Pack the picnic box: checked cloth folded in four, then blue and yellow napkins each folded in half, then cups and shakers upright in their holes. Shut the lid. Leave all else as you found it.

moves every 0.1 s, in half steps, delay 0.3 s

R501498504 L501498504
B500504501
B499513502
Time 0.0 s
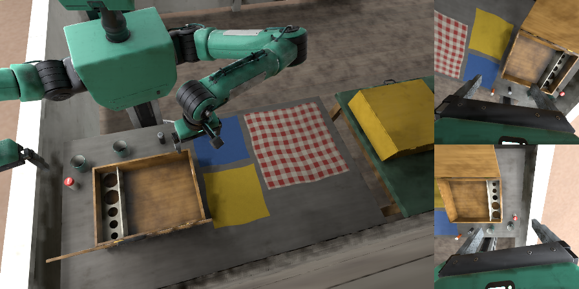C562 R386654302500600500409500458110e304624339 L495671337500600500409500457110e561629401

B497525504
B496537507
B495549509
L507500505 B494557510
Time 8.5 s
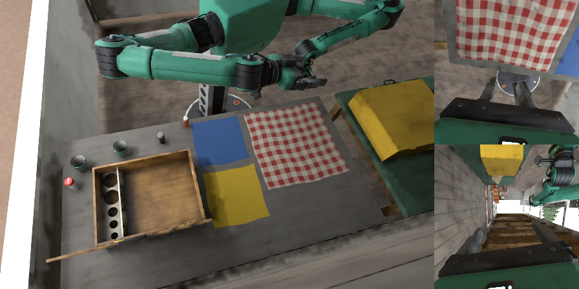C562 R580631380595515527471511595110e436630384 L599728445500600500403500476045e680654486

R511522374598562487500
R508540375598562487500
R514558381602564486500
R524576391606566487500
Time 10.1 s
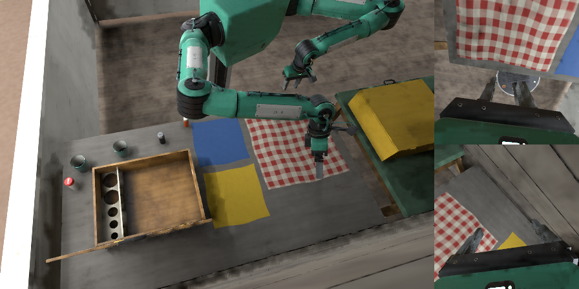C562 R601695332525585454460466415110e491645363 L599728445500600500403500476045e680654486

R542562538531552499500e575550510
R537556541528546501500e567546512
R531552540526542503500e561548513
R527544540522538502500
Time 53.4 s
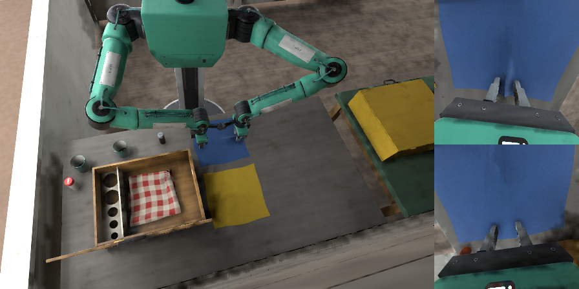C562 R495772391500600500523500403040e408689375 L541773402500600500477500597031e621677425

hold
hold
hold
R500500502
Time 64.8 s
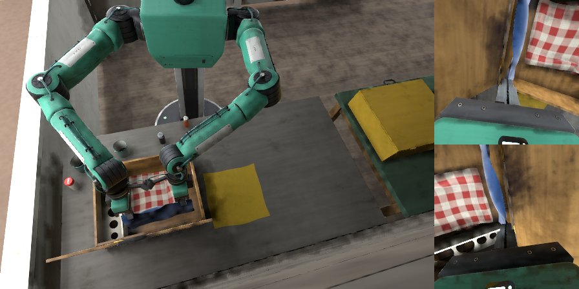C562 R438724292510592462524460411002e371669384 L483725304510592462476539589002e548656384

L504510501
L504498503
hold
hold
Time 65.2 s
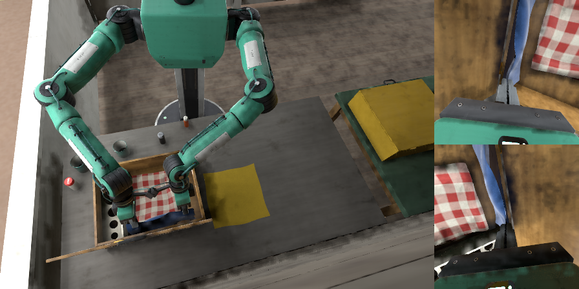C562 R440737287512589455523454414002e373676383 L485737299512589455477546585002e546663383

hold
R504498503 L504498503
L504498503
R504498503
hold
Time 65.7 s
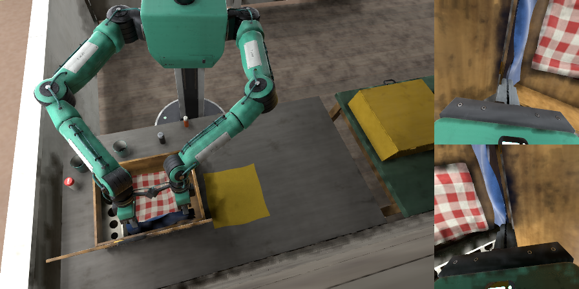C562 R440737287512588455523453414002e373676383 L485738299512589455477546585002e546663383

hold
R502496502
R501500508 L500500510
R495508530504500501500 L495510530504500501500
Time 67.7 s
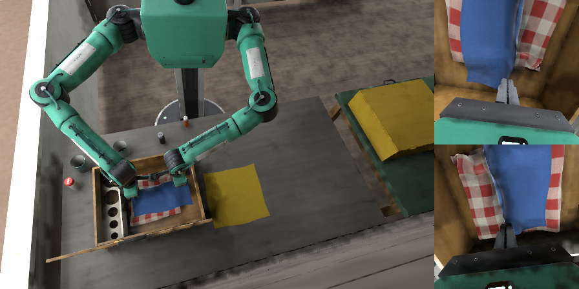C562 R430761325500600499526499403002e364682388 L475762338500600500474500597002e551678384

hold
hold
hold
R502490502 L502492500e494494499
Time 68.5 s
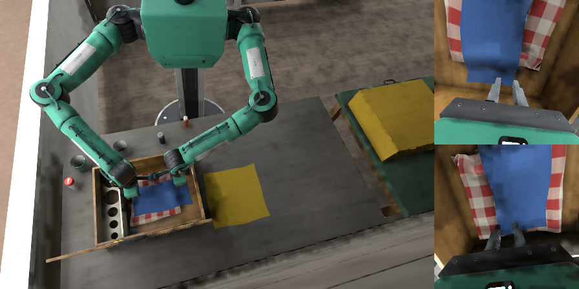C562 R430761326500600500526500403026e364681388 L475762338500600500474500597026e551677384

R532412502 L538412503e535452508
R561436499500500502500e543474475 L567436500e554460514
R586466495e565484465 L594468497
R599488494e578494463 L609490495
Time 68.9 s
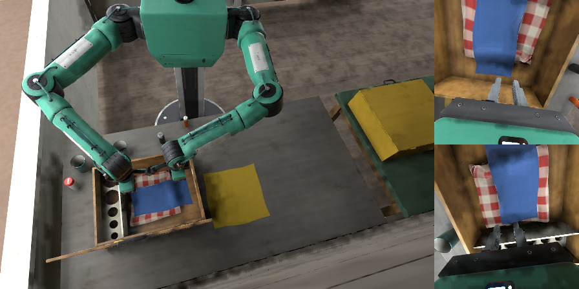C562 R430743326500600500526500403040e362674389 L475744338500600500474500597029e554668384

R600502496e584502464 L613500496
R598502496 L611502496500502500500
R601494494 L609496495e575502532
R600500496 L608500497e567498533
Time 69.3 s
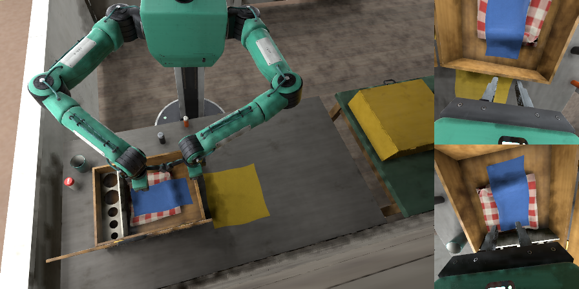C562 R444735325500600500526500403040e374670383 L490736338500600500474500597040e570661388

R598500496 L609502495
R598502496 L611502496
R599500494498502500500 L609500495
R599500494 L608500497e550504536
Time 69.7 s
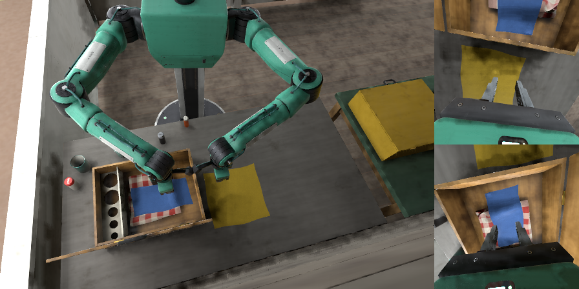C562 R468735323499600500526500403040e392670376 L517736336500600500475500597040e587662395

R599500494 L608500497e546500537
R592500495 L604498497e541504534
R580500496 L590498496e533510528
R562498497 L568498496e521508518
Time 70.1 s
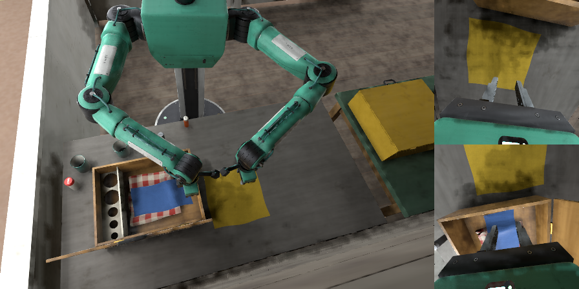C562 R490736321499600500525500403040e413672374 L541737335500600500475500597040e601663404

R533498500 L535498498e509506508
L510496502e498502498
L496496501500502498500
L496496501
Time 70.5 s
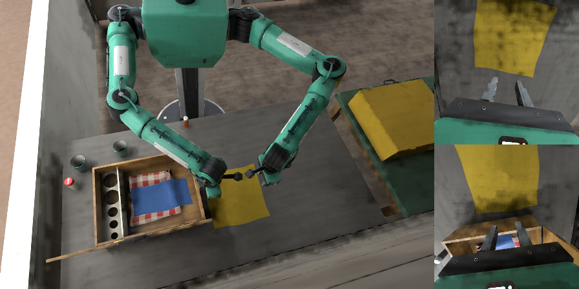C562 R508736320499600500525500403040e433673375 L561737333499600500475500597040e609664412

L498498502500500500500
hold
hold
R495498503 L495498503
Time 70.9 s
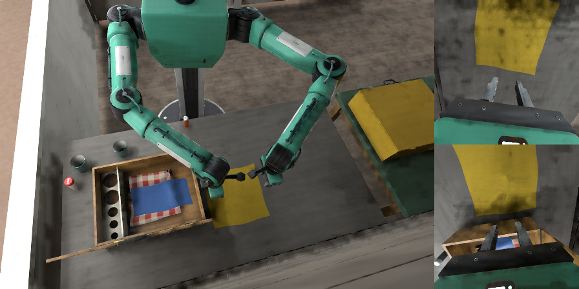C562 R509736320499600499525500403040e434674376 L563737333500600500476500597040e609664412

R493498503 L493496503
hold
hold
R498498502
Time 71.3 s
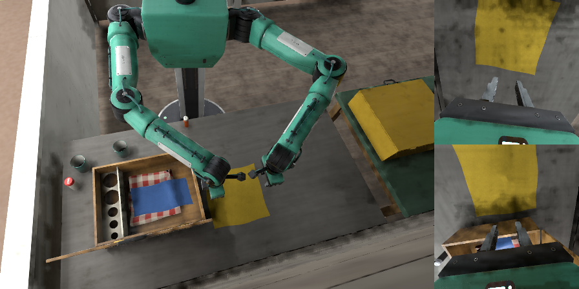C562 R510736320499600499525500403040e434674376 L563737333500600500475500597040e610664412

hold
R499510504 L496510501
R503532507500502498500 L494534501
R507558507 L489558502
R509576508500502500500 L488576500498502500500
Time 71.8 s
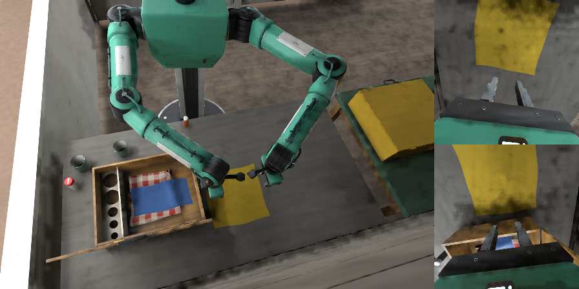C562 R509736320499600499525500403040e434674376 L562737333500600500476500597040e609664412

R510586510e530546512 L488586500e479538482
R510588510500502500500e532548514 L490588500e479538480
R506584509e530550516 L490582500e477542484
R501574506e528548515 L493574503500502500500e482542487
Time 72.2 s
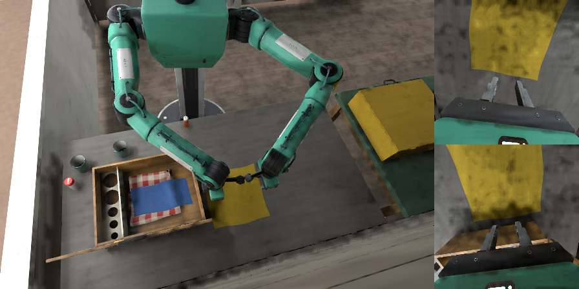C562 R511748321500600500524500403040e436681376 L561749333500600500476500597040e608669410

R497556504e522538514 L497558504
R497542504e520528512 L499542504
R497524504 L498522502
hold
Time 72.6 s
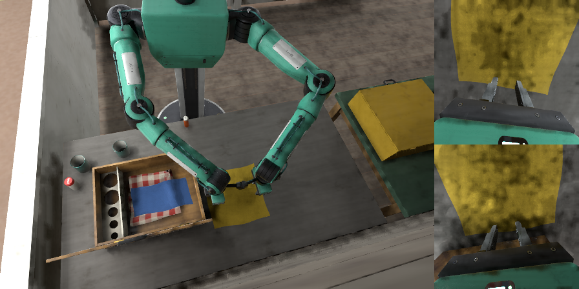C562 R513766322500600500523500403040e441690379 L559767333500600500477500597040e604677407

hold
hold
R498504502
L498506502
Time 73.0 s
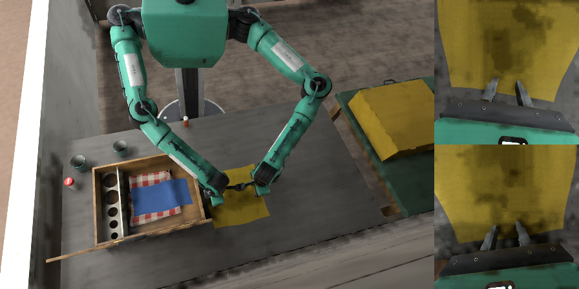C562 R513772322500600500523500403040e442693380 L559773333500600499477501597040e603680406

R498506502500500498500
hold
R498506502500500500500
hold
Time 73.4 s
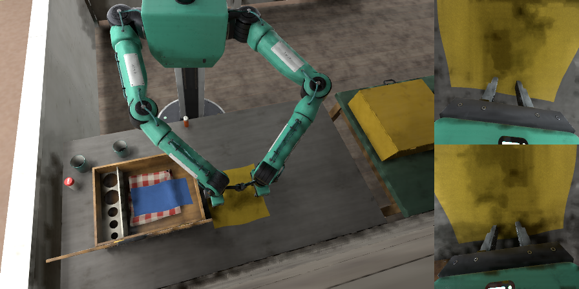C562 R513772322500600499523499403040e443693380 L559773333500600499477501597040e603680406

hold
R498504502
R498504502500500500495 L498504502500500500495
hold
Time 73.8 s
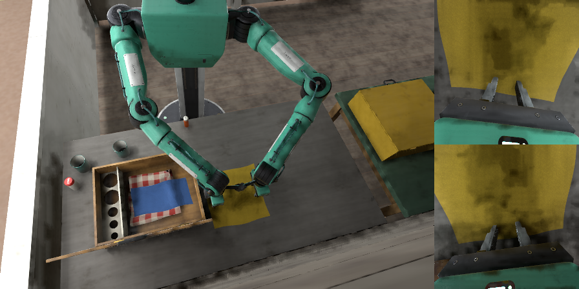C562 R513772322500600499523499403040e443694380 L559773333500600499477501597040e603680406

hold
hold
R498504502500500498495 L497506504500500500495
hold
R498504502500500500497 L497504504500500500497
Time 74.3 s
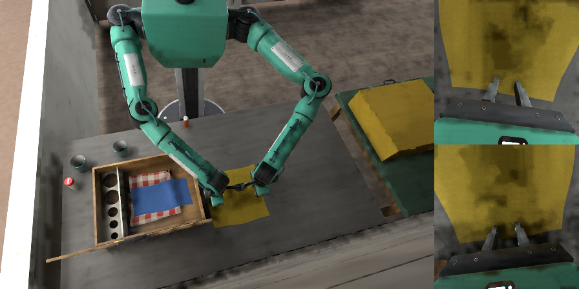C562 R513772322500600499523499403035e443694380 L559773333501600499477501597035e603680406

hold
hold
R497504504500500500495 L498504502502500502495
hold
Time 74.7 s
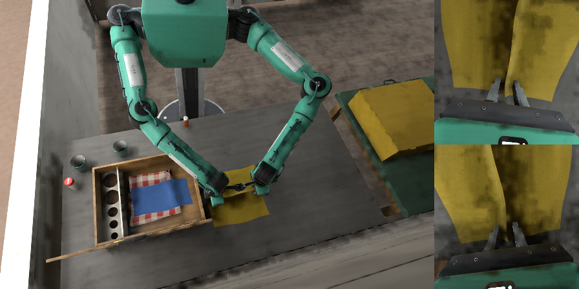C562 R513772322500600499523499403028e442694380 L559773333501600499477501597028e603680406

R498504502500502500495 L500504502500500500495
hold
R497504504500500500495 L499504504500500500495
hold
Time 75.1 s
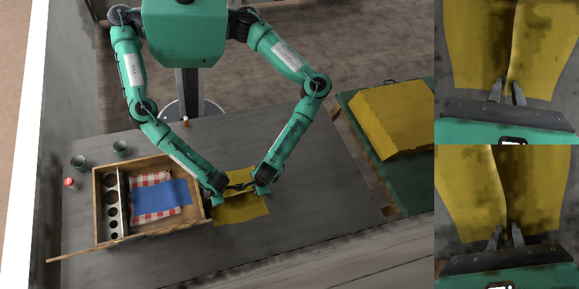C562 R513772322500600499523499403023e443693380 L559773333500600500477500597022e603681406

R498504502500500498496 L497504504500500500496
hold
R497504504500500500497 L498504502502500500497
hold
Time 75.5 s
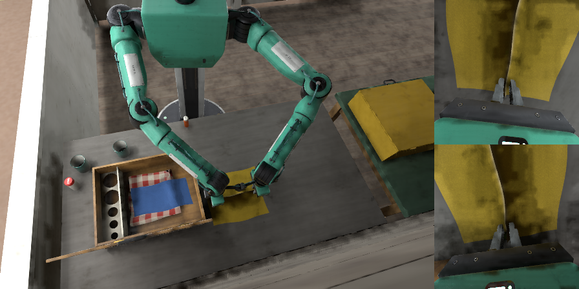C562 R513772322500600499523499403013e443693380 L559773333500600499477501597013e603680406

R498504502500500500497 L499504504500500500497
hold
hold
R497504504500500500504 L500504502500500500504
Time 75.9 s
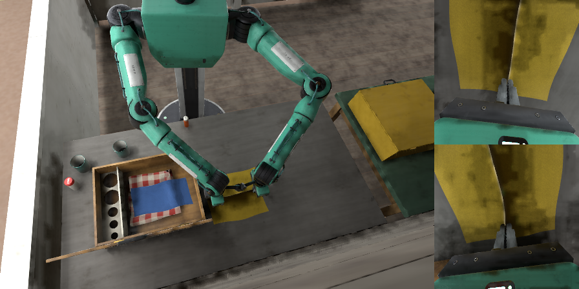C562 R513772322500600499523499403002e442694380 L559773333500600500477500597002e603681406

hold
hold
hold
hold
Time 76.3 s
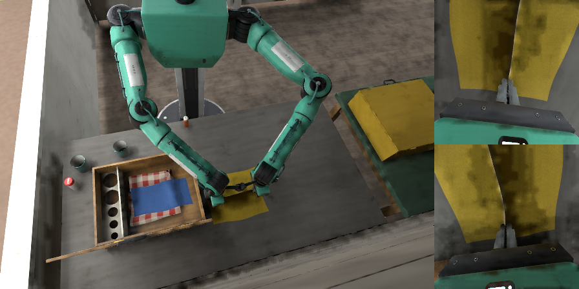C562 R513772322500600499522499403002e442694380 L559773333500600499478501597002e603680406

R498474502 L499474504
R498440502 L499442504
R498408502 L498410502e508456503
R495396505502500500500 L495398503502500500500
R497392504 L498390502
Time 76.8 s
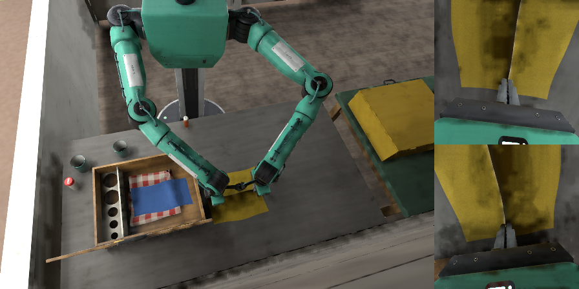C562 R513769322500600499523499403002e442693380 L559770333500600499477501597002e604680407

R498396502 L499394504
R498394502e501444496 L500394502e501456504
R498392502e502440498 L496394501e496452501
R497394504e508446501 L496394501e494454501
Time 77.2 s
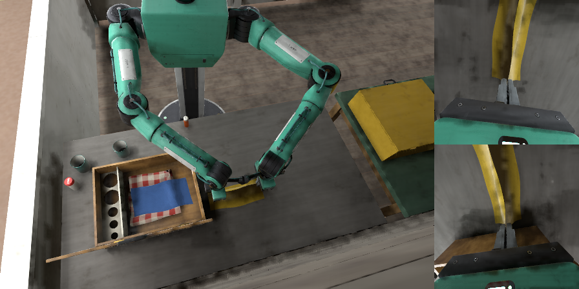C562 R513747322500600500523500403002e437682377 L559748333500600500477500597002e607670409

R494396501e508452503 L494396501
R473410493498498500500e484458501 L473410493498498498500
R446432484494498499500e454464496 L446432484494498497500
R417464475491500496500 L417464477491500496500
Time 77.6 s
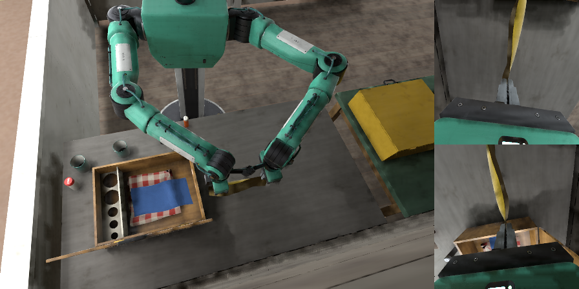C562 R513725322500600500523500403002e436669376 L559726333500600500477500597002e608660411

R402486470489500496500 L401486472488500498500
R398498469489498496500 L398498471486498497500
R399500472488498498500e411500500 L399500472486498497500e433496455
R399500472488500498500e412498504 L399500472486500497500e427494456
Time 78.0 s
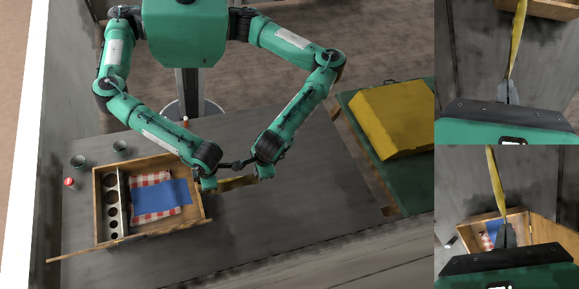C562 R500712318501600494523494403002e425660375 L546714329501600495477505597002e602652407

R399498472486500497500e415502509 L399498472486500497500e423498455
R400498470487498496500e419506512 L399498473486498497500e422500459
R400500470489498496500e422508514 L399498472487498496500e415500462
R400498470488500498500e426508517 L399498472487500496500e411502465
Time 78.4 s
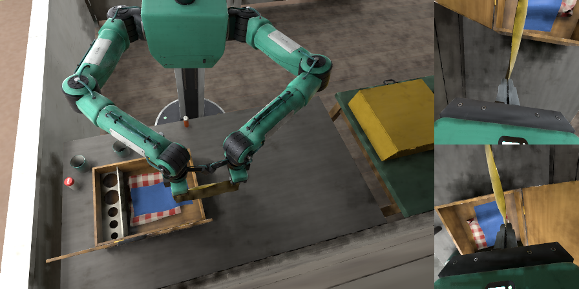C562 R478713311504599485524485404002e404660375 L524714322504599486476515596002e588651398

R402498470486500497500e429510520 L399500472486500497500e410504469
R402500470486498497500e431512524 L401502472484498497500e407506473
R405508473485498495500e435516525 L407508473482498497500e407510475
R426534480481500494500 L428532481478500496500
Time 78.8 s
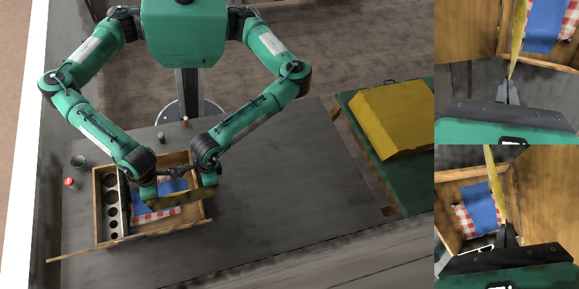C562 R457713304506597476524475406002e385661379 L502714315506597477476524594002e571650390

R453558489477500494500 L453556491477500494500
R480562498478500496500 L478562500479500494500
R495548503484500497500 L495550503484500497500
R503524505 L503526505
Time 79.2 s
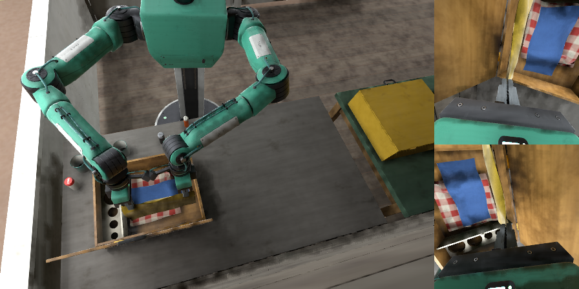C562 R440716298510594466524465410002e370664385 L485717310509593466476536590002e554652386

hold
hold
L502498502
hold
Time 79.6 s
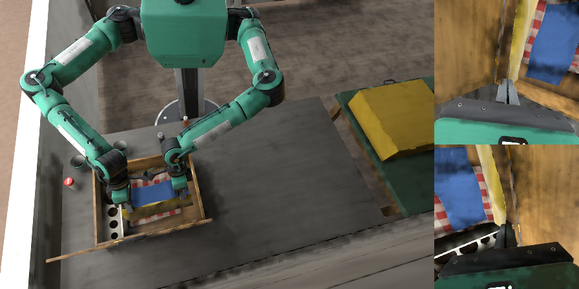C562 R437727298512589455523454414002e363670388 L482728310512589455477546586002e551656385

hold
R504498503498500500500 L506498503498500500500
R506498503 L508498503
hold
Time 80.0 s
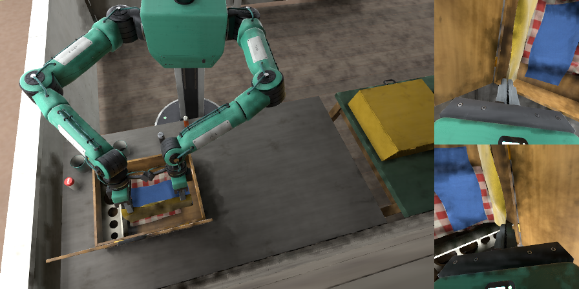C562 R437727298512589456523454414002e363670388 L482728310512589456477546586002e551656385

hold
hold
R496512522504500501500 L496512524504500501500e496502499
R490524543508500501500 L490526545508500501500
